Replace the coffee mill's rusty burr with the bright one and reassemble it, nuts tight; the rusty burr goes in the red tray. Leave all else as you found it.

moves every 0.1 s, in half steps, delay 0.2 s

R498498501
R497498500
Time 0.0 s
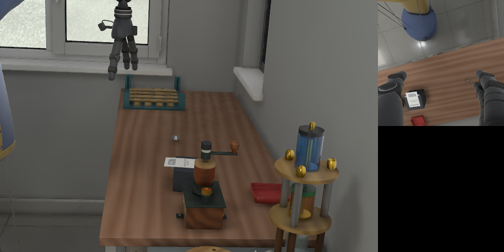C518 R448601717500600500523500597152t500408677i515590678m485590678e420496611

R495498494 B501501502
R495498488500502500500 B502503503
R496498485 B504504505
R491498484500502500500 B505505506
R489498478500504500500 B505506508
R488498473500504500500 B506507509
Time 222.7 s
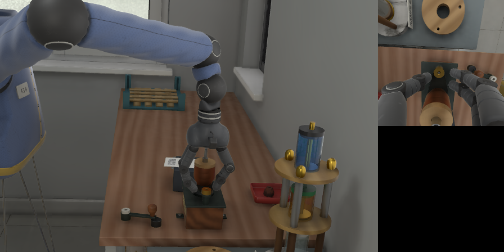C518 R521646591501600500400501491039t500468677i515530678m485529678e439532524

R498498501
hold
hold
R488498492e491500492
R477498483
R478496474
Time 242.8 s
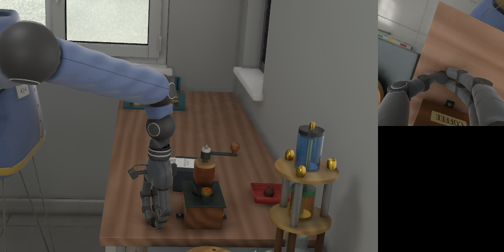C518 R490673589501600500459500591020t500478676i515521678m485521678e428547509

Ri500489496
hold
hold
R498488501
R498474501
R500450503
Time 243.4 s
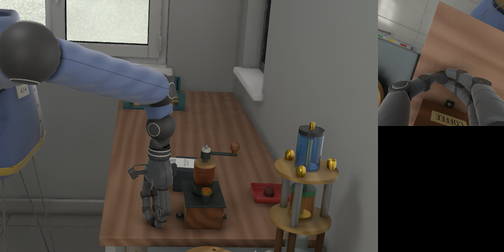C518 R490672589501600500459500591019t500479676i515520678m485520678e428547509

R500428503
R500410503e477466501
R500400503e475456505
R500394503e474456506
R501394504e478460508
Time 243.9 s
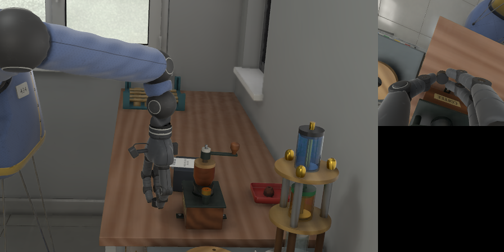C518 R490652589501600500459500591019t500479676i515520678m485520678e422539509

R513398510e490458516
R527402516e502448530
R545416525e514426554
R561428535e529428565
R575442542e547452565
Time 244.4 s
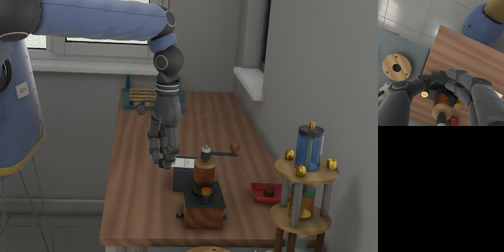C518 R496626592501600500459500591019t500479676i515520678m485520678e420523516

R583458542e556470563
R582466541e557476564
R576468540
R561478535
R543492526
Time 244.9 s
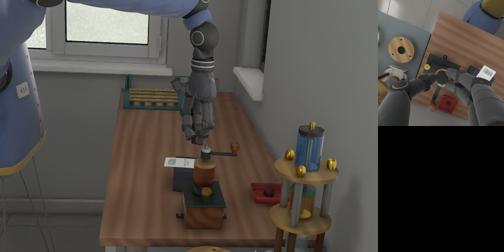C518 R518614603500600500459500591019t500479676i515520678m485520678e434512535

R523508515
R508516506
R500512503
hold
hold
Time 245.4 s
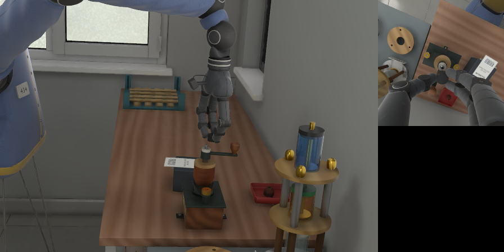C518 R525616606500600500459500591019t500479676i515520678m485520678e439513539

hold
hold
hold
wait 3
R487498498
R476502494
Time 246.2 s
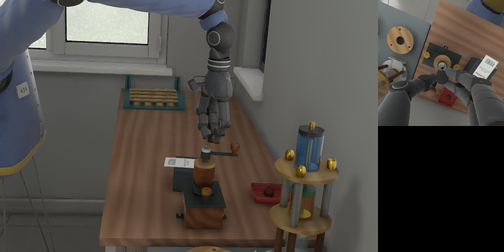C518 R525616606501600500459500591019t500479676i515520678m485520678e439513539

R478506492e490504488
R483510496
R492512499
R497514503
Rt500512496m500489496
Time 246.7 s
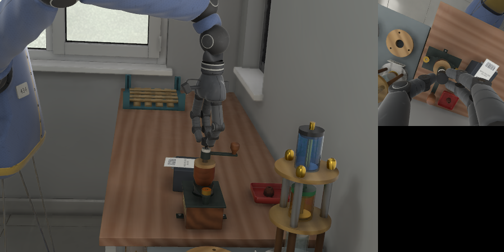C518 R521619604501600500459500591019t500479676i515520678m485520678e437514536

R497500503
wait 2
Rt500507498i500495499m500495498
R498498501t500501500i500500501m500500501
Rt500499500i500502500m500502500
R497498503t500497500i500502500m500503500
Rt500496499i500503499m500503499
R500496503t500493500i500507500m500507500
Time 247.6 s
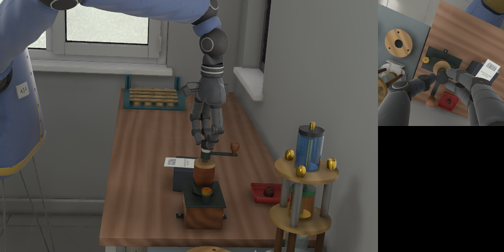C518 R521620604501600500459500591022t500477677i515522678m485522678e437515536

R506490508t500494500m500507500
R514486517m500505500
R517490530499502498500m500502500
R513494537i500501500
R492496525
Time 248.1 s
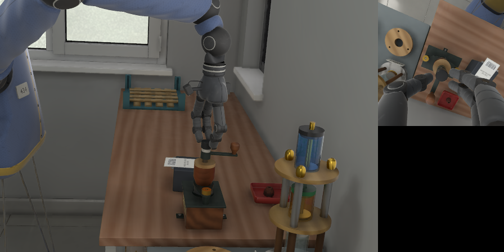C518 R523618607501600500459500591036t500470676i515528678m485529678e440514539

R470498505500500500500
R452496493e475502474
R438498495e471502469
R439502515t500508499e483506477
R456504532t500510499e498504494
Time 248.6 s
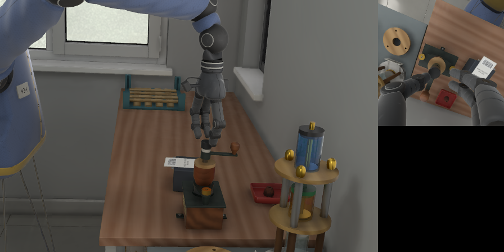C518 R518617609502600499460502591045t500462677i515529678m485529678e436513536

R493502529t500509499
R524500513t500503499
R543498508t500499500
R555500506t500492502
R551502489t500488503
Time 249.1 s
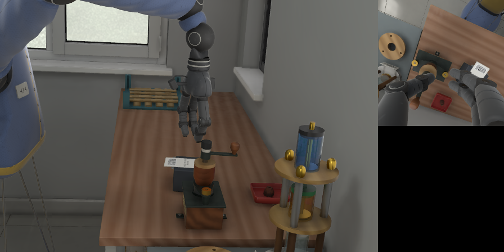C518 R515618614501600499460501592028t500478674i515529678m485529678e439512539

R538504470t500485504
R505504472t500483505
R474498488t500493502e483502480
R452494496t500501500e474498475
R442494499t500506499e473502471
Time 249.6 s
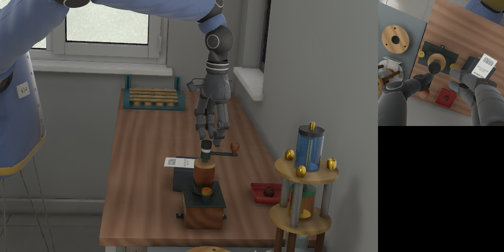C518 R523619610500600500460500592042t500465677i515529678m485529678e440514539

R442498515t500512498e483504480
R456498532t500514497
R493500529t500513497
R526500515t500505499
R545498509t500499500
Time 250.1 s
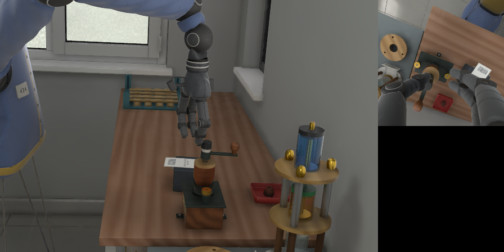C518 R511618613502600499460501592037t500470676i515529678m485529678e436513536

R555500506t500492502
R551502489t500489503e521504519
R538504470t500486505
R505504472t500483505
R473498486t500493502
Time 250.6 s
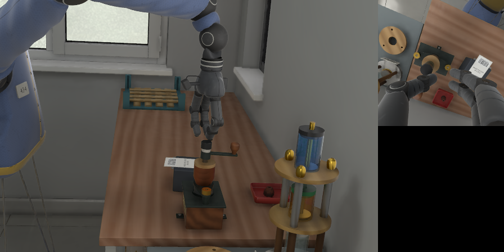C518 R523618613500600499460501592031t500476674i515529678m485529678e442513542

R452492496t500501500
R442494499t500506499
R443498517t500511498e483500483
R458500533t500513497
R492500531t500512497
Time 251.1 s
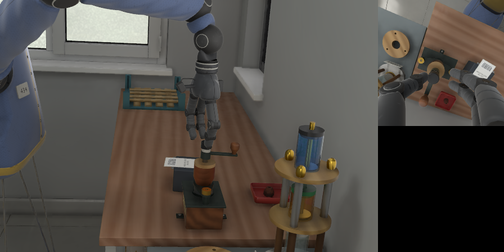C518 R514618609502600499460501592046t500461678i515529678m485529678e435513535

R526500515t500504499
R546498508t500499501
R555498506t500492503
R551504489t500488504e521506519
R539504472t500485504
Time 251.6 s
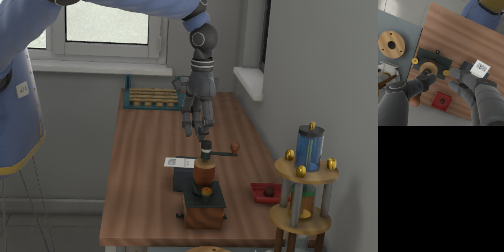C518 R518618615501600500460501592027t500479673i515529678m485529678e441513541

R504504473t500482505
R471500488t500493501
R452494496t500501500
R442494499t500506499
R443496517t500511498e482500481
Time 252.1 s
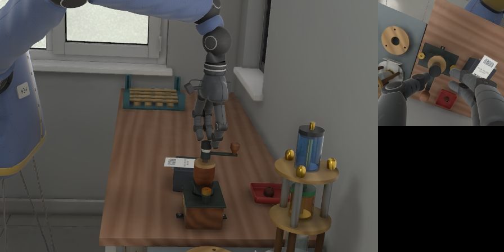C518 R521619609501600500460501592046t500461678i515529678m485529678e438514538

R458498533t500514498e496496498
R492498531t500513497
R526500515t500505499
R546500508t500499500
R554500504t500492502
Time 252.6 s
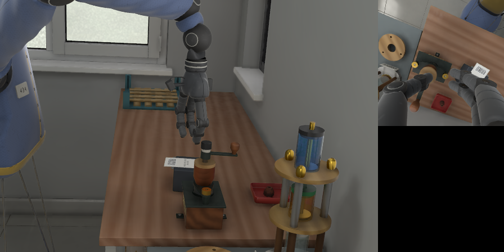C518 R512619614501600499460501592033t500474675i515529678m485529678e437513538

R551502489t500488504
R541504471t500484505e508506504
R515504461t500482505
R491498468t500493501
R486494483t500502499
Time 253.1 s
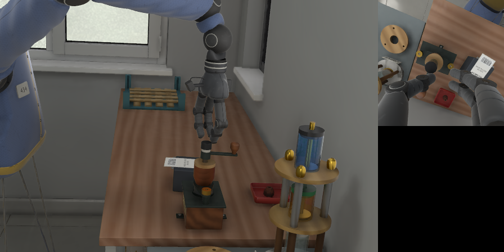C518 R525619610500600500460500592038t500468677i515529678m485529678e441513541

hold
Rt500504499
Rt500502500
hold
hold
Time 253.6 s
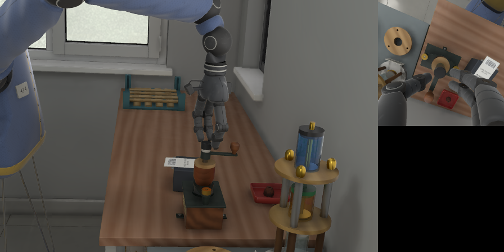C518 R523619607501600500460501592038t500468676i515529678m485529678e439514539

R497496503
hold
hold
hold
R484496509
R470496515
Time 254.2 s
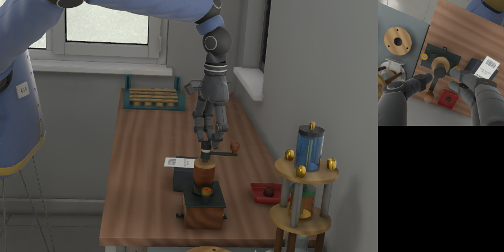C518 R523619607501600500460501592038t500469677i515529678m485529678e439514539

R462496511
R458500506t500504499
R459500516t500508499
R465502530t500509498e497500500
R472502535t500510498
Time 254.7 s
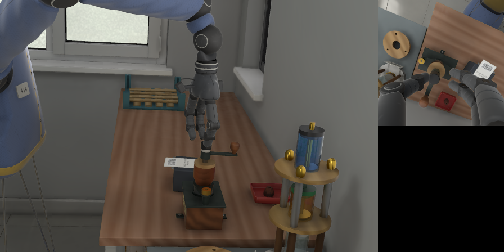C518 R515619608502600499460501592044t500463677i515529678m485529678e436514535

R480500532t500509498
R498500525t500502500
R511498517t500498501
R521498503t500496501
R528496492
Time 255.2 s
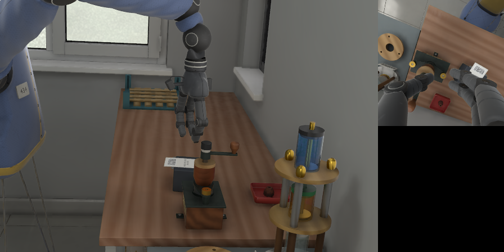C518 R511619616501600499460501592034t500472676i515529678m485529678e438513538

R533498493
R539498496t500493502e517500517
R537502487t500490503
R532504476t500487504
R525504468t500483505
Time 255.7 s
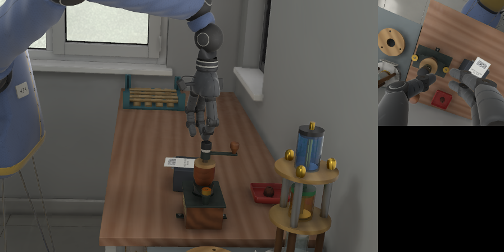C518 R520618615501600500460500592028t500479673i515529678m485529678e441512542

R516504466t500483504
R498498476t500495501
R484494487t500503499
R486494496t500506498
Rt500506499
